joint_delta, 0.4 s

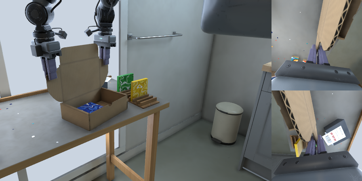R joints 103 16 -128 73 -58 24 -119, 591 -145 190, 0 6 -100, 100 -2 0, 10. L joints 100 17 -120 71 -64 19 -124, 591 141 189, 0 -5 -100, -100 0 0, 11. Torso joints 647. Base. Camera -47 564 410, 51 -78 -36, -83 -55 3

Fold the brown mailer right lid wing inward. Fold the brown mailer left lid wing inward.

R500500500500500500500491 L500500500500500500500494
